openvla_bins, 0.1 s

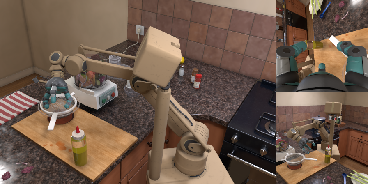R -377 51 1219, 3 94 -33, -9 33 94, 83, tips 0 -52 119, 45 26 119, -45 26 120. Camera 1842, 5 -85 -53

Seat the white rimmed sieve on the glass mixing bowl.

135 121 130 128 128 128 162 128 128 128 128 128 128 128 128 128
